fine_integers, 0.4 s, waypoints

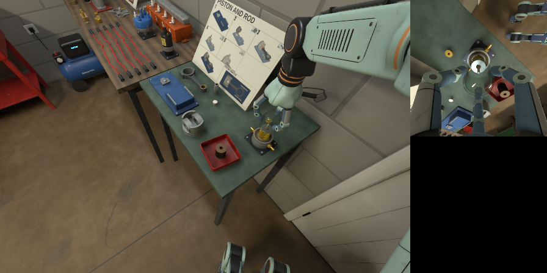R 458 158 135, 0 0 -100, -89 46 0, 49, tips 0 -33 146, 28 17 147, -28 16 146. Base. Camera 44 233 580, 52 18 -83, 33 -94 0
45820,15753,13535,16285,-26837,20,4906,0,-3298,14645,2794,1670,14652,-2780,1597,14626,0,0,0

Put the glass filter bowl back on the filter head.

45821,15801,9610,16270,-26853,57,3439,0,-1911,14201,1144,523,13953,-1223,637,13978,-9,0,-1
